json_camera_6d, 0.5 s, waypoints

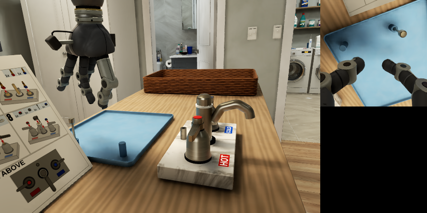R -161 -24 563, -1 94 35, -75 -24 61, 28, tips 0 -27 176, 30 122 160, 0 24 178, -30 118 163. Base. Camera 1117, -5 -96 -28
{"arm": {"position": [-0.161, -0.024, 0.563], "rotation": [-0.659, 0.252, -0.708, -0.752, -0.240, 0.614], "gripper": 0.028, "thumb": [0.000, -0.027, 0.176], "index": [0.030, 0.122, 0.160], "middle": [0.000, 0.024, 0.178], "ring": [-0.030, 0.118, 0.163]}, "base": [0.000, 0.000, 0.000]}

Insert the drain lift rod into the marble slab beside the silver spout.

{"arm": {"position": [-0.234, -0.001, 0.580], "rotation": [-0.250, 0.280, -0.927, -0.964, -0.158, 0.213], "gripper": 0.028, "thumb": [0.000, -0.027, 0.176], "index": [0.030, 0.125, 0.156], "middle": [0.000, 0.024, 0.178], "ring": [-0.030, 0.124, 0.157]}, "base": [0.000, 0.000, 0.000]}
